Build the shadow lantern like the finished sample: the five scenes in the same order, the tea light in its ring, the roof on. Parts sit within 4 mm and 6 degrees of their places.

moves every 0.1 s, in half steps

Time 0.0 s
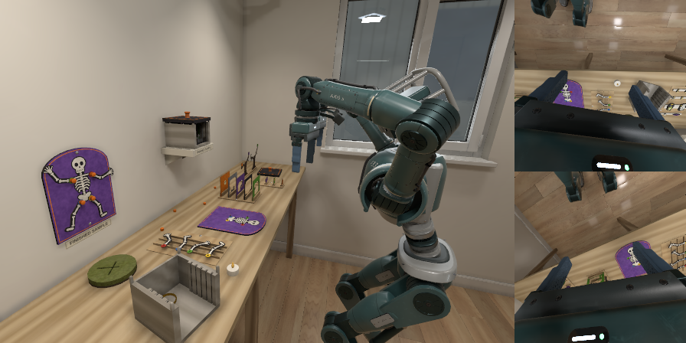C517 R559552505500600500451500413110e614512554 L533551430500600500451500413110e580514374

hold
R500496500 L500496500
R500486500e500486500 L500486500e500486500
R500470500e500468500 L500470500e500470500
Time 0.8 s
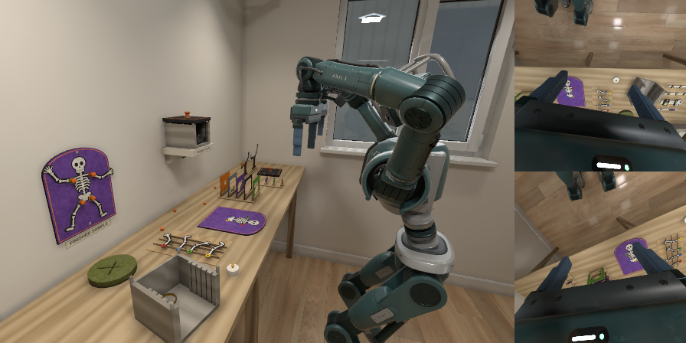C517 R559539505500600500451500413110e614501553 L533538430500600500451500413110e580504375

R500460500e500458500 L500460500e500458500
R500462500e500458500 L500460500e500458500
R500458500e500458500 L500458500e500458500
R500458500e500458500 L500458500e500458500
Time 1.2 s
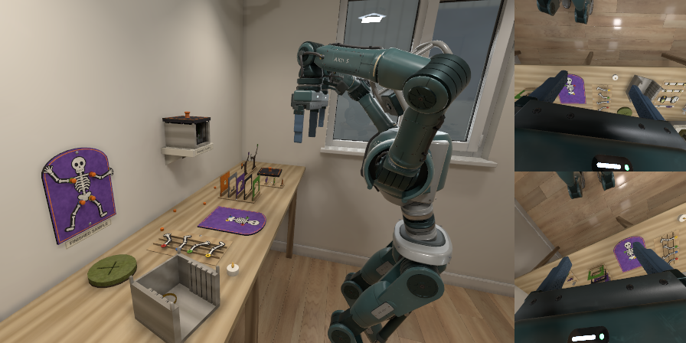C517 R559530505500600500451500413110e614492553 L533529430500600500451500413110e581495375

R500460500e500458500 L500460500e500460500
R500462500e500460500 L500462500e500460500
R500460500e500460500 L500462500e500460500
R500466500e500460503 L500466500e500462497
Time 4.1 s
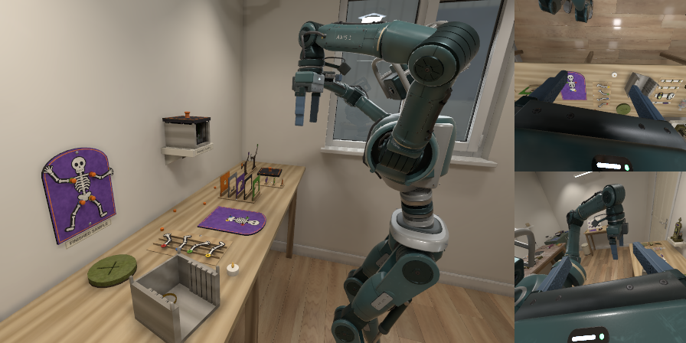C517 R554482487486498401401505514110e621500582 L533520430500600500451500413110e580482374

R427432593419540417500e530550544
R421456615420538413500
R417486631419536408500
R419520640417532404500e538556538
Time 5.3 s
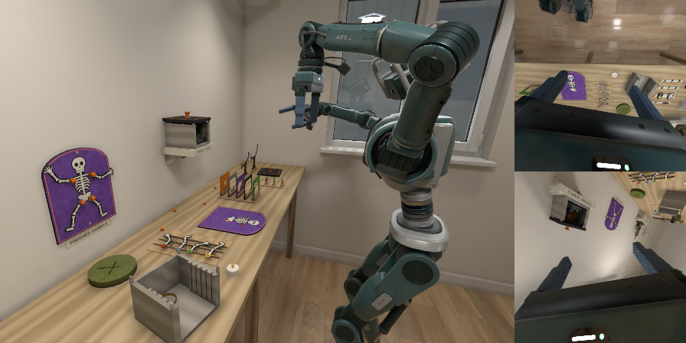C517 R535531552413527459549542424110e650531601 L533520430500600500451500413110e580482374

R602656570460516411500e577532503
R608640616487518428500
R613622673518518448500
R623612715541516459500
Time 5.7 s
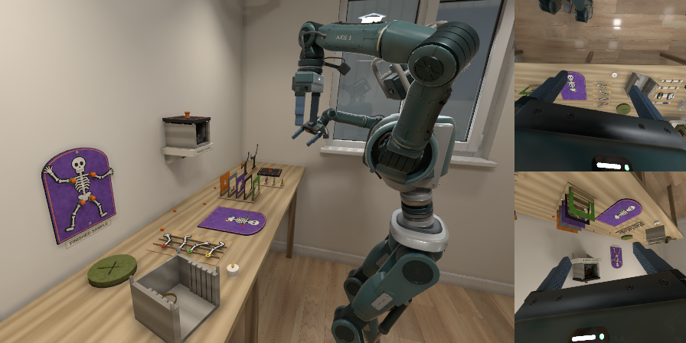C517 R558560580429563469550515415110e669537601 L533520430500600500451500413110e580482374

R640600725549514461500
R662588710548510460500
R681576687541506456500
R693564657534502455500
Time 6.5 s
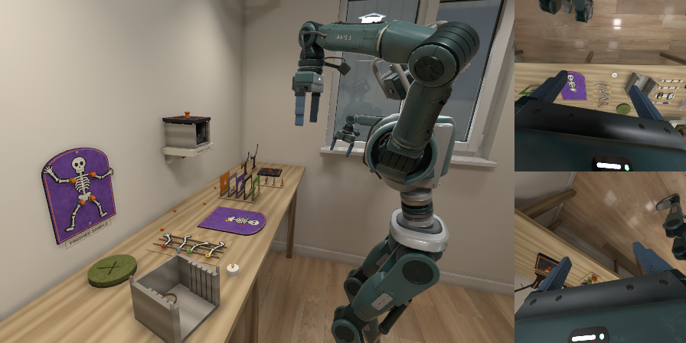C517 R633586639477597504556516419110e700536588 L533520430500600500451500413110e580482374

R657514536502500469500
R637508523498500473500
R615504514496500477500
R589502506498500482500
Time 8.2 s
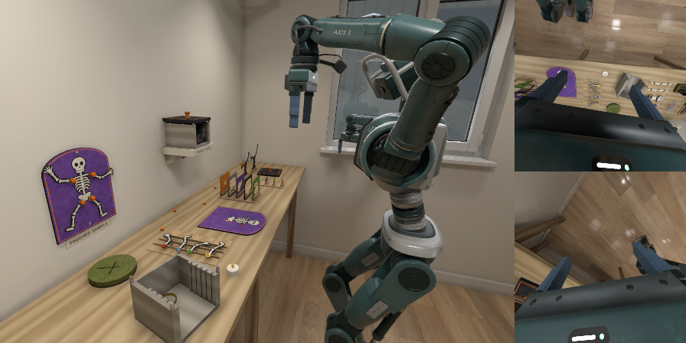C517 R640588640500600500565500424110e690535582 L526519416499600500459500409110e578482366

B526531542
B528534546
R499498499 B530537549
B531538552
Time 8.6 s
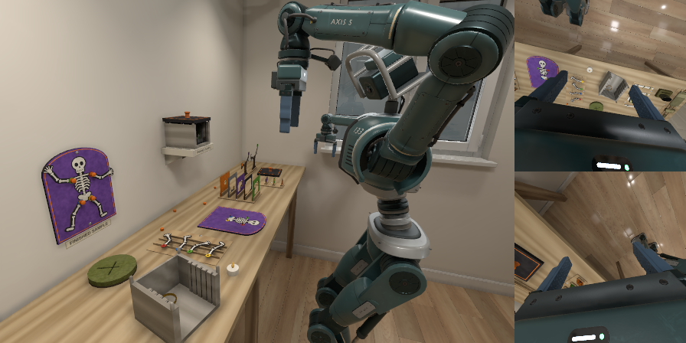C517 R599588631500600500575500434110e658535581 L516520394499600500472500404110e575482352

B532540554
B533540555
B533541555
B532540554
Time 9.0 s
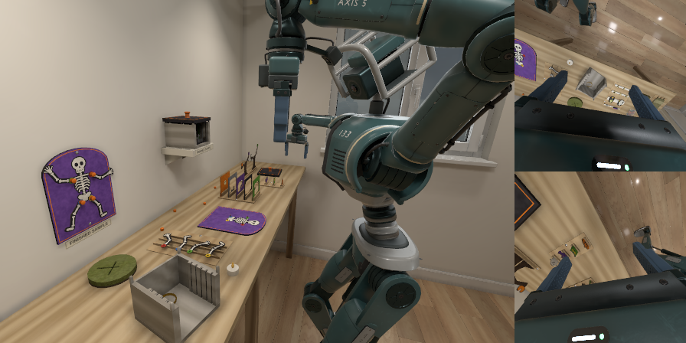C517 R552588614500600500585500447110e619535574 L510520366500600500488500401110e574482335

B531539552
B530536549
B528534546
B526531542
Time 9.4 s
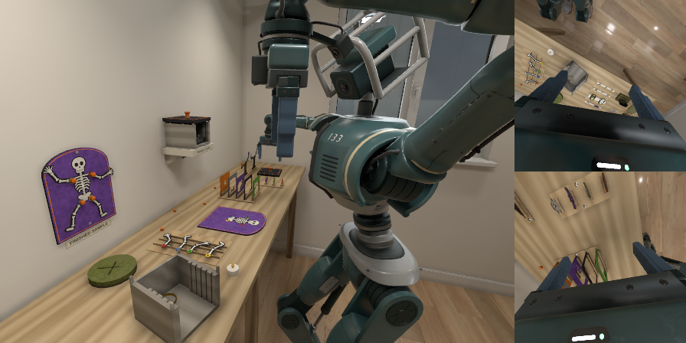C517 R515588593500600500591500460110e586535562 L507520341500600500502500400110e576482319

B523527538
B520523532
B516519526
B512514520
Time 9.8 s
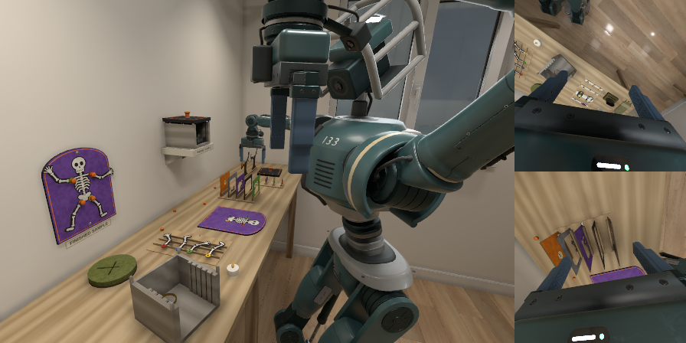C517 R492588577500600500595500468110e564535551 L508520325500600500511500401110e578482309

B508509514
B504504507
hold
hold
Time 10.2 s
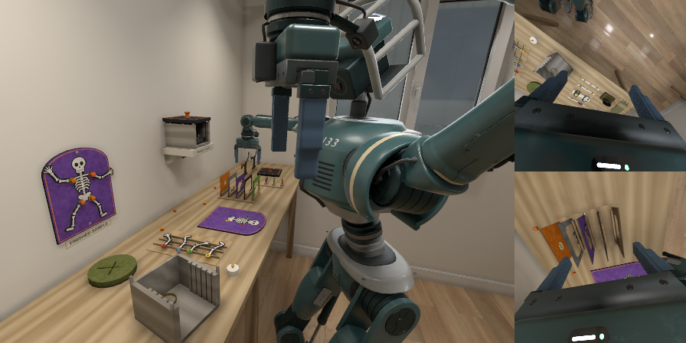C517 R488588574500600500595500470110e559535548 L508520323500600500513500401110e579482306

hold
hold
R501510499500500500460
R503522497500500500460
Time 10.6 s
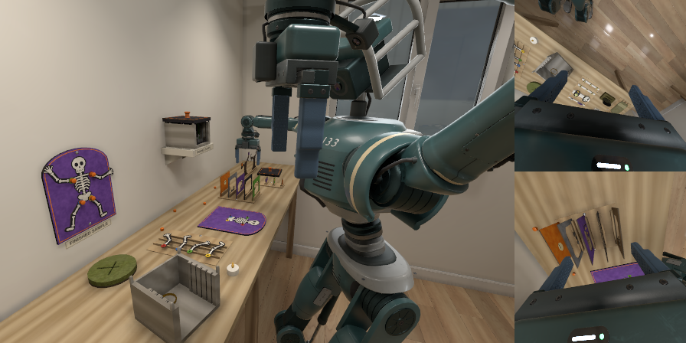C517 R489589573500600500595500470099e559535549 L508520323500600500513500401110e579482306

R503530497500500500460
R503528497500500500460
R503528497500500500460
R503526497499498501460
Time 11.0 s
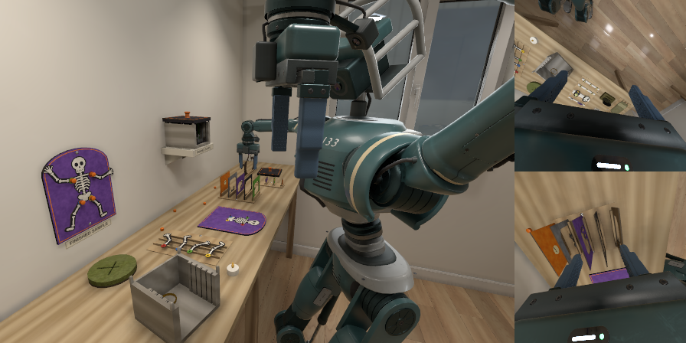C517 R489595573500600500595500470063e560535548 L508520323500600500513500401110e579482306

R503528497499498501462
R503528497
R503528497
R501528499
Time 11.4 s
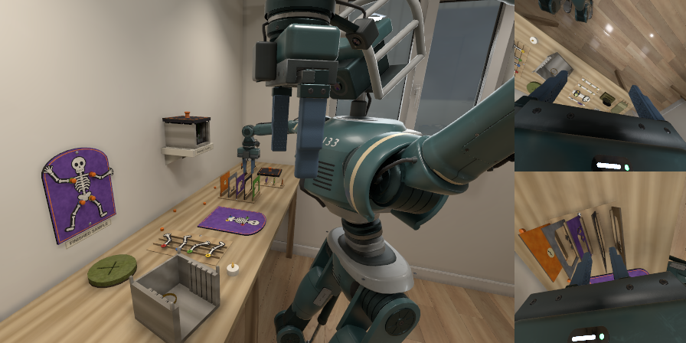C517 R490601572500600499596500470030e560535548 L508520323500600500513500401110e579482306

R500532497
R500536497
R501538499
R500536500
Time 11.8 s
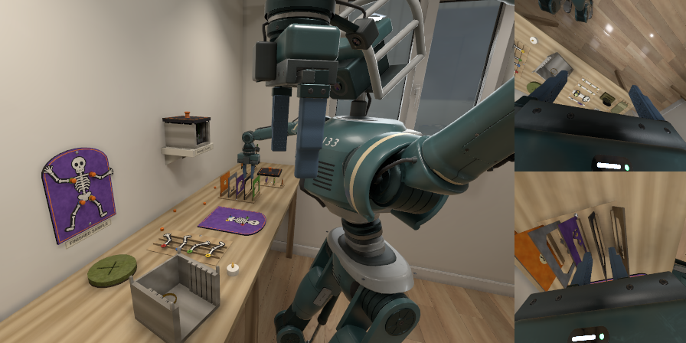C517 R490609572500600499596500470030e559535549 L508520323500600500513500401110e579482306

R500522500
R500508500
hold
R500500500501500501470
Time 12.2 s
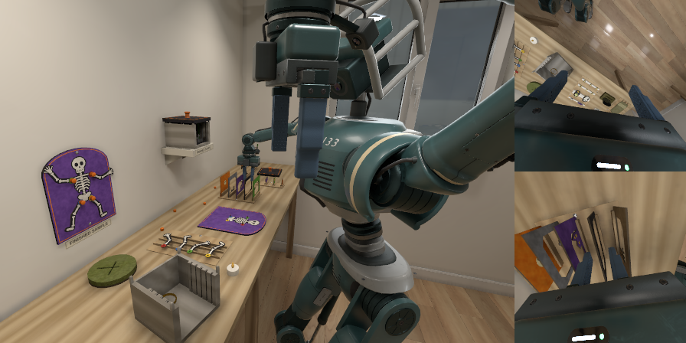C517 R490611572499600499596500470030e558535549 L508520323500600500513500401110e579482306

hold
R500500500500500500500
hold
hold
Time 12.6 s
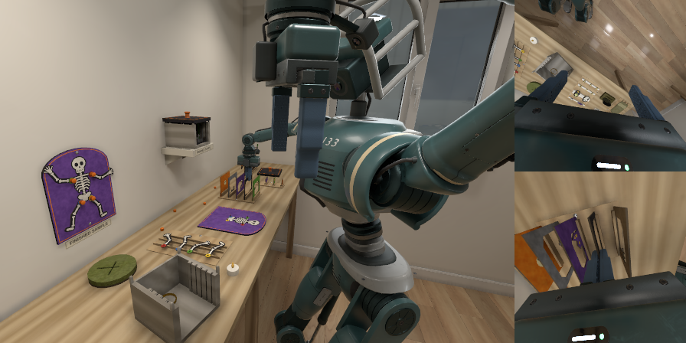C517 R490611572499600499596501470002e558535549 L508520323500600500513500401110e579482306

hold
hold
hold
R500478500
R500454500
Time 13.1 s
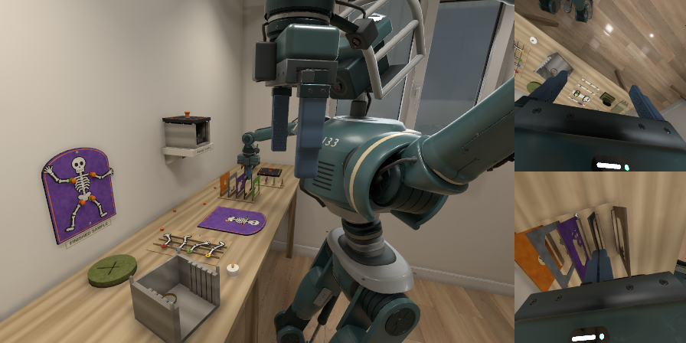C517 R489608572499600499596501470001e559535549 L508520323500600500513500401110e579482306

R501428499
R500412494e515500498
R499402483e513502498
R494402468e510502498
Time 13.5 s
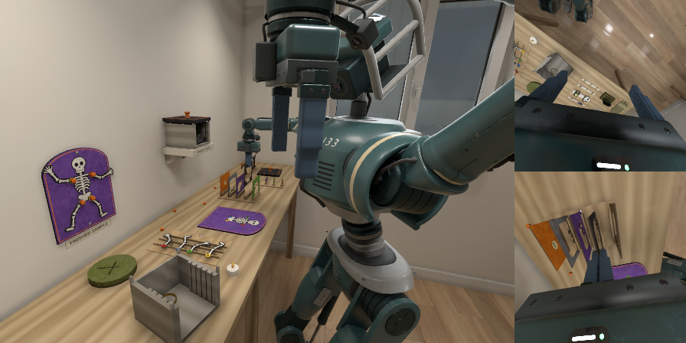C517 R490589569499600500596501471001e562534548 L508520323500600500513500401110e579482306

R492414441500502500500
R488430421
R488456404499504499500
R486476394499504499500
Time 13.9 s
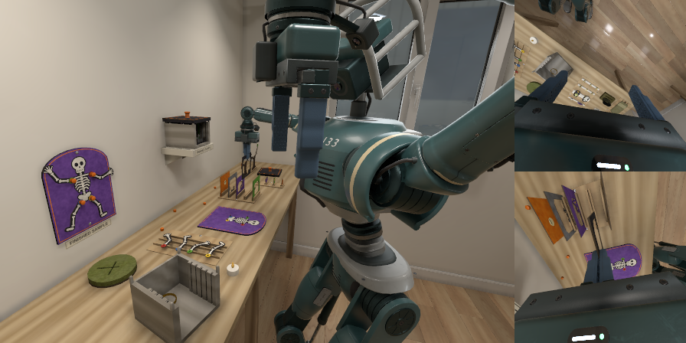C517 R487576552499600500595501468001e562534548 L508520323500600500513500401110e579482306

R486492392499504499500
R486500389499504499500
R486502389499504499500
R486502389499504501500e458512504
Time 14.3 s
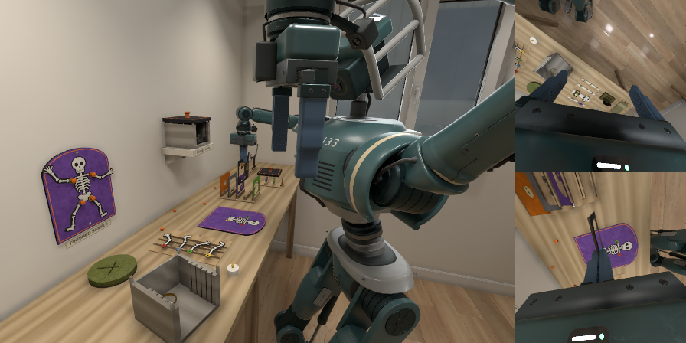C517 R485576529500600500594500466001e557534549 L508520323500600500513500401110e579482306

R484500390499504501500
R486500392499504499500
R487500390499504499500
R486500389500504500500
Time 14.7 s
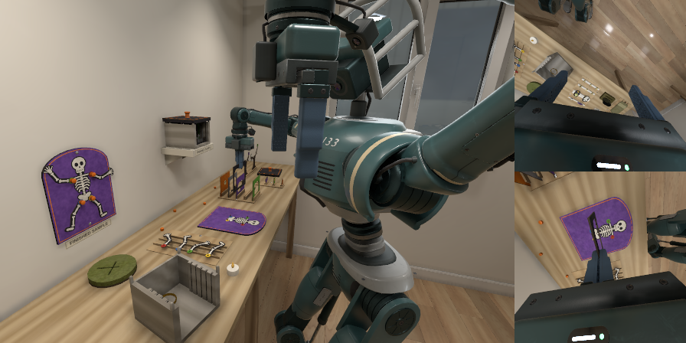C517 R482575506499600500593501463001e544536549 L508520323500600500513500401110e579482306

R486500389499506501500
R486500392
R486500392499504499500
R487500390499504499500
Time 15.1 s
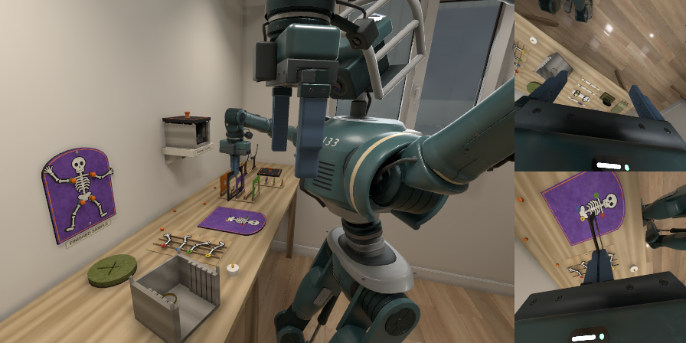C517 R479576483500600500592500460001e523539544 L508520323500600500513500401110e579482306

R486500389499506499500e390506448
R486500392e397498440
R486500392500504500500
R487500390499504501500
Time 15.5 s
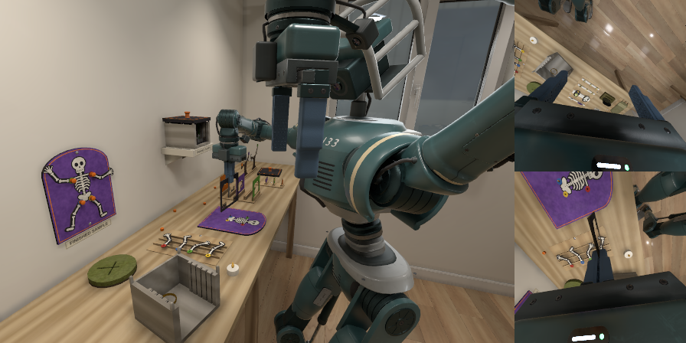C517 R476575460500600500590500457001e501539531 L508520323500600500513500401110e579482306

R487500390499506501500
R486500392e423488410
R486500392500504500500e434474406
R486500389500504500500e443476406
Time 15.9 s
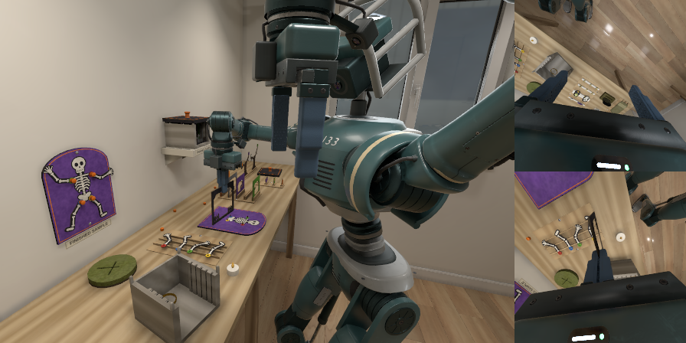C517 R473575437500600501589501454001e484537512 L508520323500600499513500401110e579482306

R487502390500504500500e451486403
R486500392499504501500
R486498392499504501500
R486500392499504501500
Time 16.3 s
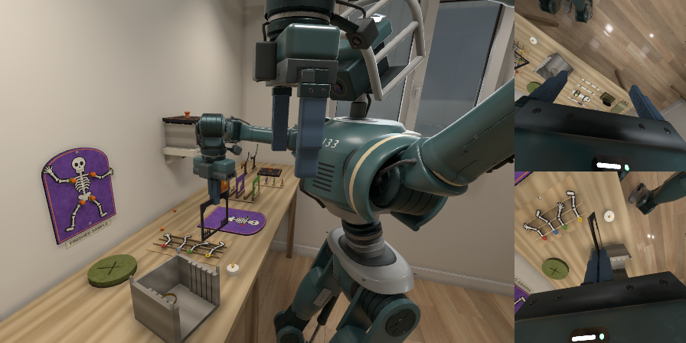C517 R470576414500600501587501451001e475534490 L508519323500600500513500401110e579483307

R486500392499504499500
R486500392499504499500
R484500390499504501500
R486500392499504501500
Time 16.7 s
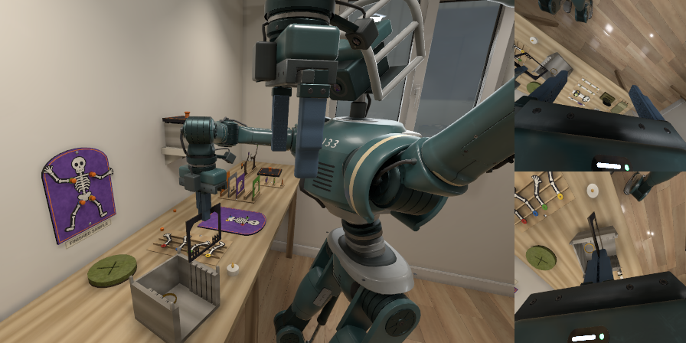C517 R467575391500600500586500449001e473534467 L508520323500600499513500401110e579483307

R488500399499504501500e515486402
R488500410499504501500
R489500430
R491500451
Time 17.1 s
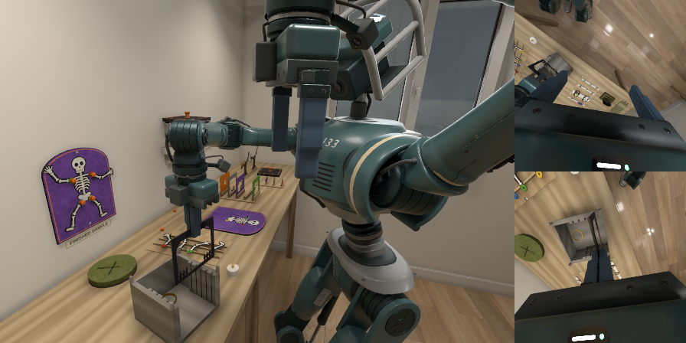C517 R465576373500600500585500447001e476532448 L508520323500600500513500401110e579483306

R493500475
hold
hold
hold
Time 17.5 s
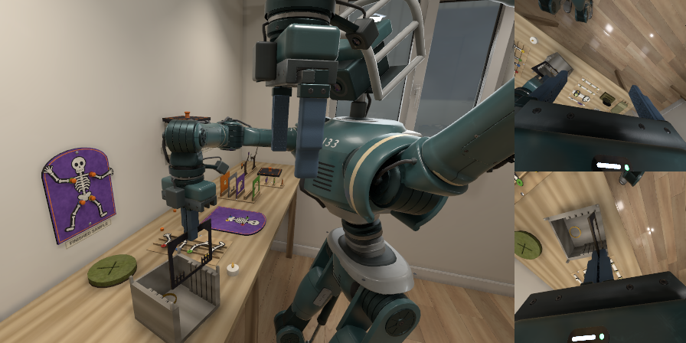C517 R465576371500600500585500447001e478532445 L508520323500600500513500401110e579483306

hold
R500518500500502500500
R501534501
R500540503
